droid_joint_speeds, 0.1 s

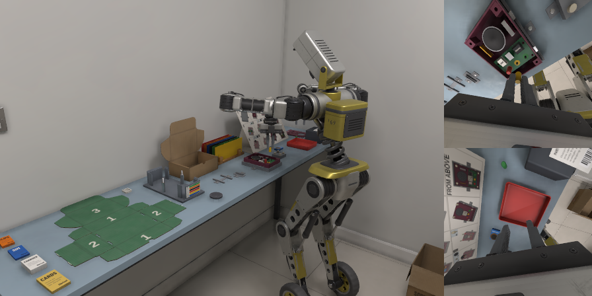R joints 85 49 -84 101 -93 93 92, 452 -216 153, 0 0 -100, -64 -77 0, 36. L joints 94 45 -106 133 -88 85 54, 269 160 112, -16 11 -98, -55 -83 0, 13. Torso joints 392. Base. Camera -1178 1338 727, 81 -49 -32, -52 -86 0

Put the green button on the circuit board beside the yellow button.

[0.00, 0.00, 0.00, 0.00, 0.00, 0.00, 0.00, 0.68, 0.00, 0.00, 0.00, 0.00, 0.00, 0.00, 0.00, 1.00, 0.000, 0.030, 0.001, 0.32]
